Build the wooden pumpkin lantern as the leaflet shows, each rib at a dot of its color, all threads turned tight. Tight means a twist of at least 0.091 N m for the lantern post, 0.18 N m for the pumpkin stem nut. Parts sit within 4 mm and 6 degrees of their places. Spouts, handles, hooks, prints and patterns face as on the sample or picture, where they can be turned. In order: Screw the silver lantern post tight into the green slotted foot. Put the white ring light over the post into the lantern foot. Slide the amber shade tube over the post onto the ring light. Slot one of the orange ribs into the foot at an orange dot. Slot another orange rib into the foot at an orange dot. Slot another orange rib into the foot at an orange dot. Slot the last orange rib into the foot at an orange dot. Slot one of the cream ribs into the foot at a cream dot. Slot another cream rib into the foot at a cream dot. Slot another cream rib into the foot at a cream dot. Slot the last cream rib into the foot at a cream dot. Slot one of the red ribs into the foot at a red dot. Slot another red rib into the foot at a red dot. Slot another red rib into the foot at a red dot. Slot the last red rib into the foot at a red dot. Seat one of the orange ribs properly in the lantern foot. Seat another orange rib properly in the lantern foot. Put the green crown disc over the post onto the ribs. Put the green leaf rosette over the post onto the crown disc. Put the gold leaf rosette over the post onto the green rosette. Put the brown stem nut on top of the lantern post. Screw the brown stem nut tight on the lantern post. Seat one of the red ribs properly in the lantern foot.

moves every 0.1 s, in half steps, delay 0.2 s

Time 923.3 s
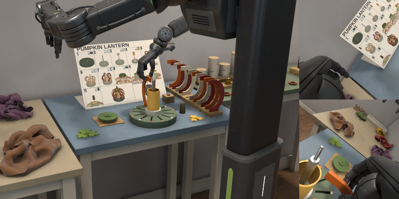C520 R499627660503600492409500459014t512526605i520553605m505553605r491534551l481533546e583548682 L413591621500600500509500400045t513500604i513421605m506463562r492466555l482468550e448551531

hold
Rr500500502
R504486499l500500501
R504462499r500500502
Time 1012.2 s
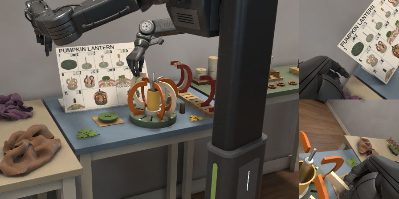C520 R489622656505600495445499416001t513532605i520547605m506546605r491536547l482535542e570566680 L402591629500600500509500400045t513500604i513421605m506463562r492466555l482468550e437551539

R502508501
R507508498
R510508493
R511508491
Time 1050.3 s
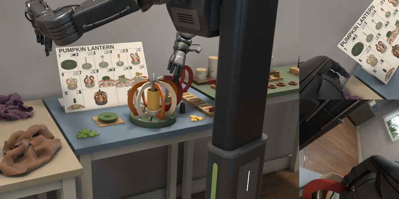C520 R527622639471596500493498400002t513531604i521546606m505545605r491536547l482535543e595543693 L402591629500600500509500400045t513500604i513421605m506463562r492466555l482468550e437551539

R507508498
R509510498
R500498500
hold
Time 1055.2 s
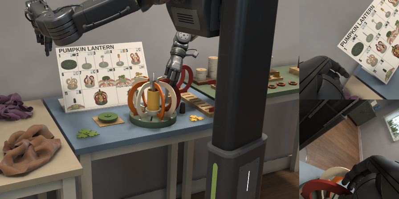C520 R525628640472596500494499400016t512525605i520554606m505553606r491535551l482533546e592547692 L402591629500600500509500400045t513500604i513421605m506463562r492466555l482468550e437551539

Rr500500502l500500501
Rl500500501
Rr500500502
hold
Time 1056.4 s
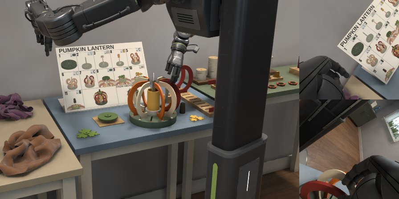C520 R526622641474596500496499400017t512524605i520554606m505555606r491534555l482532550e594543693 L402591629500600500509500400045t513500604i513421605m506463562r492466555l482468550e437551539

R609494534506468464500
R615496535507466462500
R617498536507466462500e523476500
R617498536507466462500e521478500
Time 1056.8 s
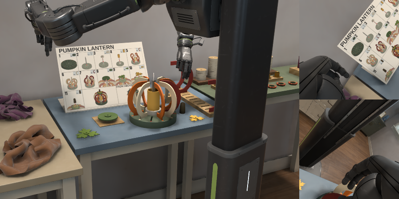C520 R538620645485599500506501400018t512524605i520555606m505555606r491534555l482532550e599538694 L402591629500600500509500400045t513500604i513421605m506463562r492466555l482468550e437551539

R617498536507466460500e518478501
R613498535509468463500e515486498
R604500530508470465500e513488499
R585506525506476473500e504494499
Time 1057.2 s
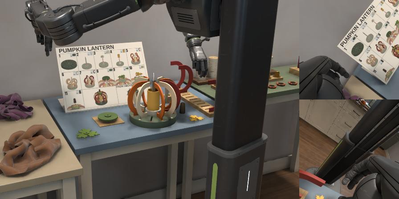C520 R558619651507600504527502404019t512523604i520555606m505555606r491534555l482532550e603535694 L402591629500600500509500400045t513500604i513421605m506463562r492466555l482468550e437551539

R558520517504484480500
R535526510503490488500
R518522503
R508512500
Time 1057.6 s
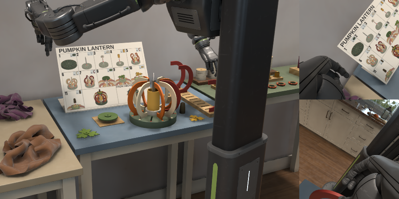C520 R573620656521597509540500408019t512523604i520555606m505555606r491534555l482532550e605533694 L403591629500600500509500400045t513500604i513421605m506463562r492466555l482468550e437551540

hold
hold
hold
R502518499501500498500
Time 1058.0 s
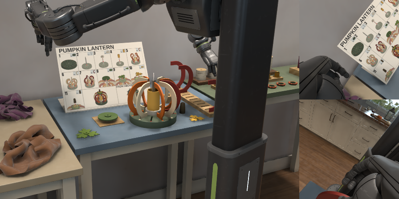C520 R575623657523597510542500409019t512523604i520555606m505555606r491534555l482532550e604535694 L402591629500600500509500400045t513500604i513421605m506463562r492466555l482468550e437551540

R501536498
R501544498
R501540498
R502526499500498500500
hold
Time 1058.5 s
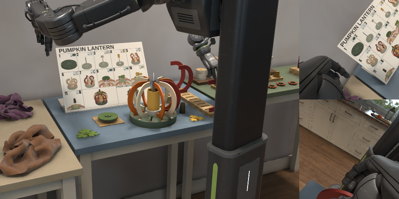C520 R574627657524596511542499409019t512523604i520555606m505555606r491534555l482532550e602537694 L402591629500600500509500400045t513500604i513421605m506463562r492466555l482468550e437551540

hold
Rt500502500i500496499m500496499
Rt500504500i500493499m500494499
Ri500494500m500494500
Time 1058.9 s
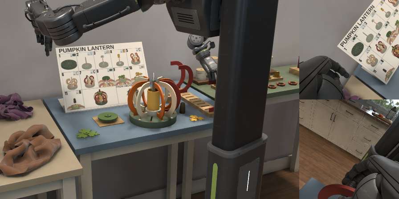C520 R575630657524596511543499410019t512523604i520555606m505555606r491534555l482532550e600539694 L402591629500600500509500400045t513500604i513421605m506463562r492466555l482468550e437551539

Rt500504500i500496500m500495500
Rt500503500i500495500m500495500
Rt500503500i500495500m500495500
Rt500504500i500495500m500495500
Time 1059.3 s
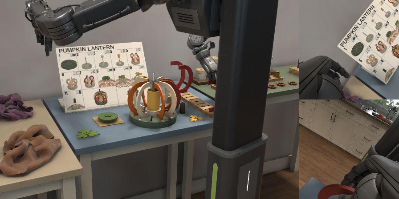C520 R575630657524596511543499410010t512527604i520549605m505549605r491534555l482532550e600539694 L402591629500600500509500400045t513500604i513421605m506463562r492466555l482468550e437551539

Rt500501500i499498500m500499500
Rt501505498i499498498m500498498
Rt501510496i498497497m499497497r500500498l501501498
R502498499t502512496i499496498m499496497
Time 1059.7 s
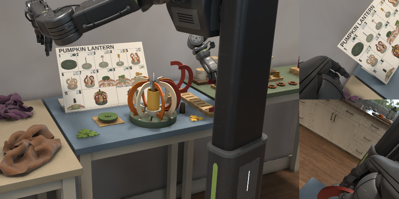C520 R575630657524596511543499410004t512528605i520544606m506545606r491534555l482532550e600539694 L402591629500600500509500400045t513500604i513421605m506463562r492466555l482468550e437551539

R501486498r500500498
R501472498t501510497i499494498m500495498r500500498l500500498
R501462498t501509497r500500498
R502462499r500500498l500500498
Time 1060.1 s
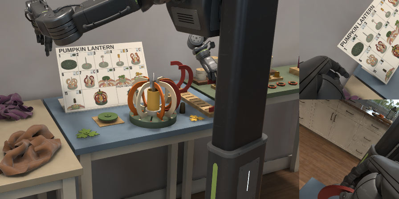C520 R575630657524596511543499410002t513530604i520545605m505545605r491534553l482533548e600539694 L402591629500600500509500400045t513500604i513421605m506463562r492466555l482468550e437551539

R502472499
Ri499495498r500500498l500501498
hold
hold
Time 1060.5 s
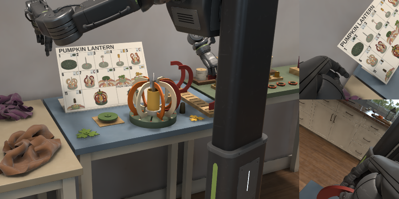C520 R574625656524596511543499410002t512530604i520544605m506545605r492534551l482533546e603536694 L402591629500600500509500400045t513500604i513421605m506463562r492466555l482468550e437551539

Rt501510497r500501498l500501498
hold
R499498498
R481488488
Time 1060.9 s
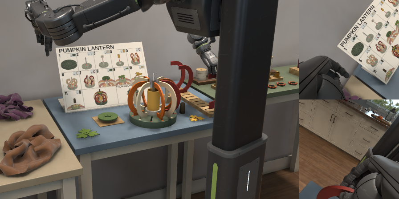C520 R574624656524596511543499410002t512530604i520544605m506545605r492534549l482534544e603536694 L402591629500600500509500400045t513500604i513421605m506463562r492466555l482468550e437551540

R459476476500502500500r500501499
R438466461500508500500e447496510
R428462448500514500500e441496510
R434470439499526502500e455502506
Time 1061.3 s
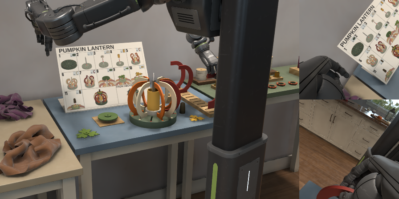C520 R572623655524596511543499410002t512530604i520544605m506545605r492535548l482535543e601536694 L403591629500600500509500400045t513500604i513421605m506463562r492466555l482468550e437551539

R448480435499538502500e475508501
R461490434499546504500e492512498
R468494432499550504500
R469496433499552504500
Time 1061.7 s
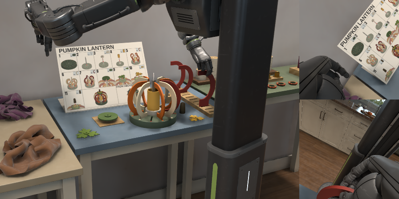C520 R561618647525596508532500405002t512530604i520544605m506545605r492536547l482535543e593536695 L402591629500600500509500400045t513500604i513421605m506463562r492466555l482468550e437551539

R469496435499552504500
R466496436499554504500
R463496439499554502500
R461496441499554502500
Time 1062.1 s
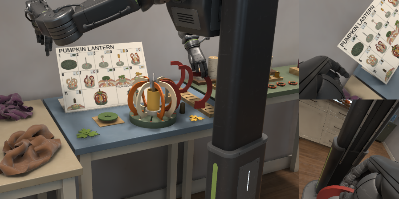C520 R556617636525597502506500400002t512530604i520544605m506545605r492536547l482535543e593538695 L403591629500600500509500400045t513500604i513421605m506463562r492466555l482468550e437551539

R460494445499552504500
R457494446499552504500e490516497
R456496450499552504500e488518497
R456496450499554504500
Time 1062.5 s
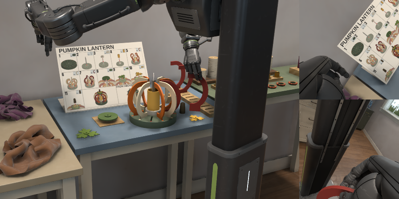C520 R550616627524597495478500402002t512530604i520544605m506545605r492536547l482535543e593541694 L402591629500600500509500400045t513500604i513421605m506463562r492466555l482468550e437551539

R454496451501554504500
R453494453501554502500
R450494456501552502500
R448494458501552504500
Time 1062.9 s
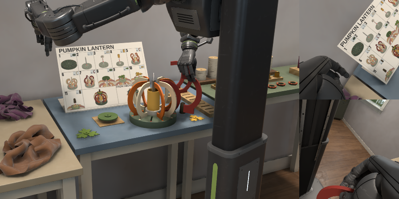C520 R542616619520597489452500412002t512530604i520544605m506545605r492536547l482535543e591545693 L402591629500600500509500400045t513500604i513421605m506463562r492466555l482468550e437551539

R447496462501552504500
R444496463501554504500
R444496465501554502500
R443496467501554502500
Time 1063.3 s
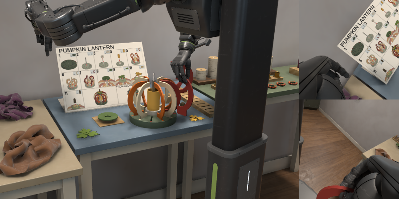C520 R534615612516598485430501429002t512530604i520544605m506545605r492536547l482535543e590553690 L402591629500600500509500400045t513500604i513421605m506463562r492466555l482468550e437551539

R441496468501554502500
R439496472503554503500
R437496473503554503500
R434496477504554501500
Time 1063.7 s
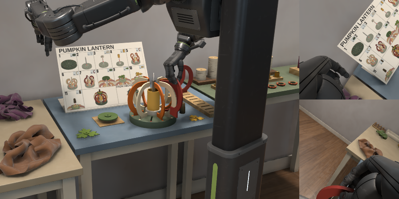C520 R525615607511598482413500451002t512530604i520544605m506545605r492536547l482535543e588565684 L402591629500600500509500400045t513500604i513421605m506463562r492466555l482468550e437551540

R431496480504554501500
R430496482504554501500
R432496484504552501500e449548437
R436498492503550503500e454540443
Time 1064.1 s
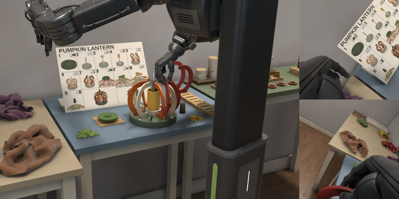C520 R514614603505598481403501477002t512530604i520544605m506545605r492536547l482535543e583575675 L402591629500600500509500400045t513500604i513421605m506463562r492466555l482468550e437551540

R447502503502544501500
R464510537501532502500
R484516570502522501500
R500524600
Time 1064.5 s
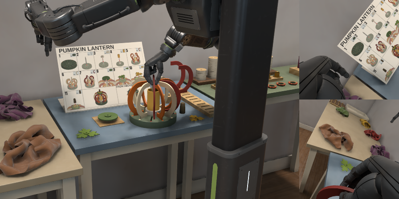C520 R503614601500598481400501504002t512530604i520544605m506545605r492536547l482535543e576582666 L402591628500600500509500400045t513500604i513421605m506463562r492466555l482468550e437551540

R510528609
R511534593
R509536563
R505528533
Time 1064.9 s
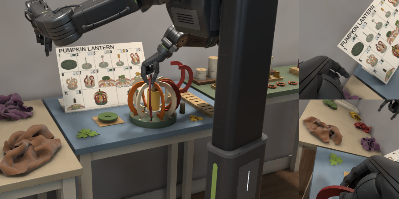C520 R501617614498598482401501513002t512530604i520544605m506545605r492536547l482535543e581580670 L402591629500600500509500400045t513500604i513421605m506463562r492466555l482468550e437551540

hold
hold
R504502501
R504500501
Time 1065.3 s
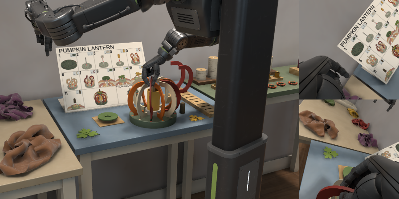C520 R502622622498598482401501513002t512530604i520544605m506545605r492536547l482535543e586578673 L402591629500600500509500400045t513500604i513421605m506463562r492466555l482468550e437551539

hold
hold
hold
R504500499
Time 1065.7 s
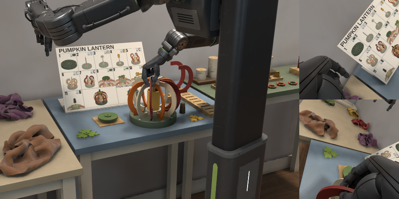C520 R502622622498598482401501513002t512530604i520544605m506545605r492536547l482535543e586578673 L402591629500600500509500400045t513500604i513421605m506463562r492466555l482468550e437551540

R504504501i499496499
R504506501e501496504
R504508501e499496504
R502508501
R501508498
R500508494
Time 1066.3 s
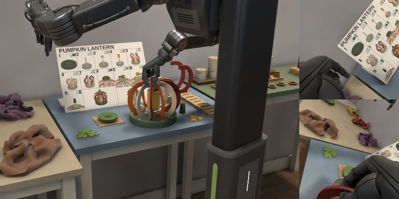C520 R502623622498598482401501513002t512530604i520545606m506545605r492536547l482535543e586577673 L402591629500600500509500400045t513500604i513421605m506463562r492466555l482468550e437551540

R502508492
R504508495
R502498501
hold
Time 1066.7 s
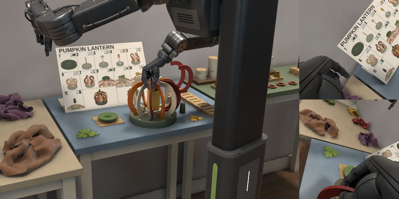C520 R502624621498598482401501513002t513530604i520545606m506545605r492536547l482535543e586578673 L402591629500600500509500400045t513500604i513421605m506463562r492466555l482468550e437551540

hold
hold
hold
hold
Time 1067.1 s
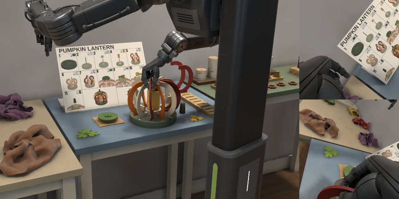C520 R502624622498598482401501514002t513530604i520545606m506545605r492536547l482535543e586578673 L402591629500600500509500400045t513500604i513421605m506463562r492466555l482468550e437551540

R504492499
R504486499
hold
hold
hold
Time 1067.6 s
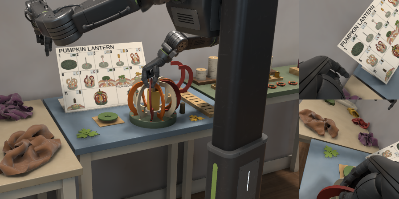C520 R502623622498598482401501514002t513530604i520545606m506545605r492536547l482535543e586578673 L402591629500600500509500400045t513500604i513421605m506463562r492466555l482468550e437551539

hold
R502498499
R500498500
R500500500498500501500
R500504500
R500506500
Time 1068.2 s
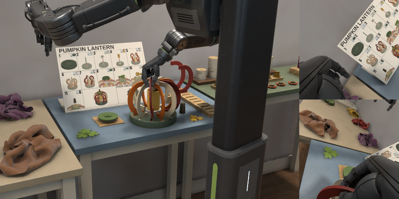C520 R502622622498598482401501513002t513530604i520545606m506545605r492536547l482535543e586577673 L402591629500600500509500400045t513500604i513421605m506463562r492466555l482468550e437551540

R501508498
R499508496
R500508494
R502508492t500510497i499495498m499496498
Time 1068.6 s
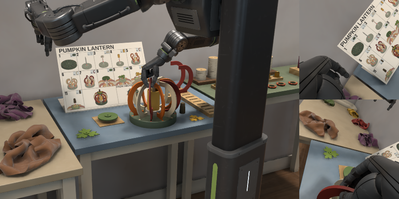C520 R501623622498598481401500514002t513530604i520545606m506545605r492536547l482535543e586578673 L402591629500600500509500400045t513500604i513421605m506463562r492466555l482468550e437551540

R505508497
R507508504
R510508509
R511508512
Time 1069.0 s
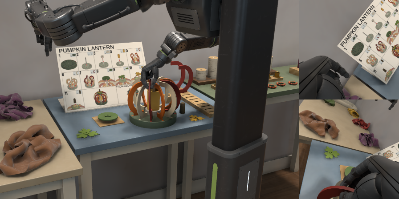C520 R501624621498598481401500513002t512530604i520545605m505545605r492536547l482535543e586578672 L402591629500600500509500400045t513500604i513421605m506463562r492466555l482468550e437551540

R511508512
R509508511
R509508511
R509508511
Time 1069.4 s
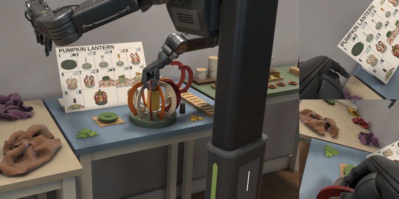C520 R502626622498598481401500513002t512530604i520544605m505545605r492536547l482535543e587578672 L402591629500600500509500400045t513500604i513421605m506463562r492466555l482468550e437551540

R508506509
hold
R505500504
hold
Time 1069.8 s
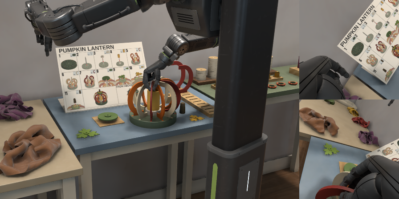C520 R503627624498598481401500513002t512530604i520544605m505545605r492536547l482535543e589577673 L402591629500600500509500400045t513500604i513421605m506463562r492466555l482468550e437551540

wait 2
Rt500507498i499497499m500497499
Rt500502500i500499500m500499500
Rt500499500i500501500m500501500
Rt500499500i500501500m500501500
Rt500498500i500502500m500502500
Rt500498500i500503500m500503500
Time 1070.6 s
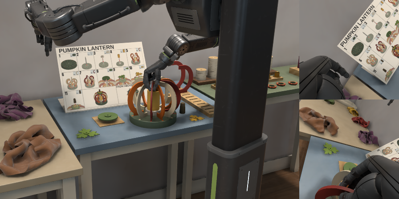C520 R503628624498598481401500514004t512529605i521545606m505546606r492536547l482535543e589577673 L402591629500600500509500400045t513500604i513421605m506463562r492466555l482468550e437551540

Rt500495500i500507500m500506500r500500501l500500501
Rt501497500i500507500m500506500l500499503
Rt501499500r500498505
R502500499t501500500r500499503l501498504
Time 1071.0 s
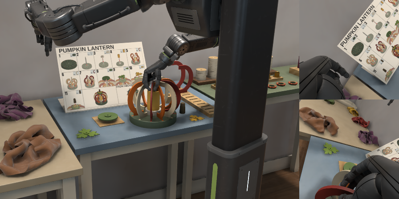C520 R503628624498598481401500513012t512526604i520550605m505551606r492536548l481535543e589577673 L402591629500600500509500400045t513500604i513421605m506463562r492466555l482468550e437551540

Rr500497504l500500503
Rr500498503
Rr500499503l500500502
hold
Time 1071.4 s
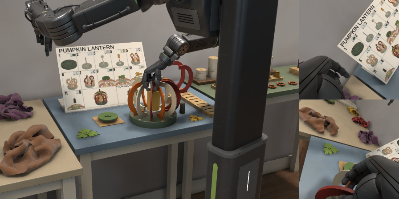C520 R503628624498598481401500513016t513525604i520554606m505554606r492533552l482533547e589577673 L402591629500600500509500400045t513500604i513421605m506463562r492466555l482468550e437551540

R504492501r500501502l501499502
R504470501
R510448509500502500500t500499500i499501500m500501500
R529442529500510500500e526470526
R555448555501520498500e558462529
